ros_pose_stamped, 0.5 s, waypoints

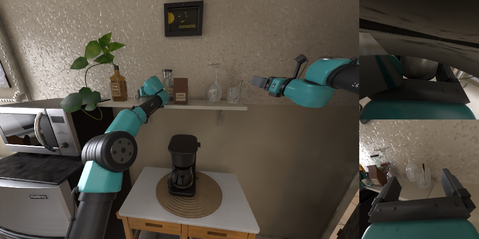R 687 -316 1547, 89 40 22, 41 -91 0, 94. L 829 318 1458, 76 56 -34, -59 81 1, 77. Camera 63 10 1546, 95 10 -31, 11 -99 0
right_pose: {position: {x: 0.6870, y: -0.3160, z: 1.5467}, orientation: {x: -0.611, y: -0.128, z: -0.764, w: 0.163}}
right_gripper: {position: 0.0935}
left_pose: {position: {x: 0.8289, y: 0.3183, z: 1.4575}, orientation: {x: -0.253, y: 0.779, z: 0.180, w: 0.545}}
left_gripper: {position: 0.0770}

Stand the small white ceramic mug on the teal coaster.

right_pose: {position: {x: 0.6869, y: -0.3162, z: 1.5467}, orientation: {x: -0.611, y: -0.128, z: -0.764, w: 0.163}}
left_pose: {position: {x: 0.8170, y: 0.3092, z: 1.4775}, orientation: {x: -0.253, y: 0.778, z: 0.180, w: 0.546}}
left_gripper: {position: 0.0670}
